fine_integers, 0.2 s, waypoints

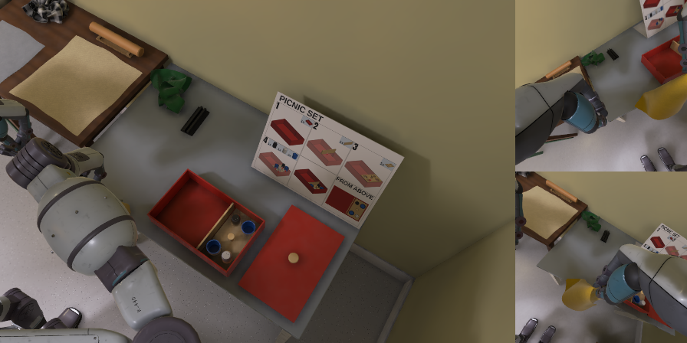R 460 -148 319, -28 8 -96, 96 1 -28, 0, tips 20 48 153, 32 59 154, 5 60 154. L 457 84 320, -28 -8 -96, -96 1 28, 0, tips 21 -48 153, 30 -64 154, 6 -63 154. Base. Camera 327 -746 1287, 38 23 -90, 54 -84 1
46003,-14847,31937,-20377,-20329,2007,0,1957,4831,15265,3170,5915,15388,525,5955,15431,45658,8372,31974,20338,-20258,-2077,0,2073,-4839,15262,3003,-6374,15429,564,-6282,15399,0,0,0

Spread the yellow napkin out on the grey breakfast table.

45893,-14841,33273,-20134,-19860,2590,0,2519,7648,14110,2794,4120,14547,672,5072,14957,45551,8373,33309,20045,-19890,-2667,0,2173,-5139,15262,2943,-6192,15437,577,-6228,15426,-1,-13,1
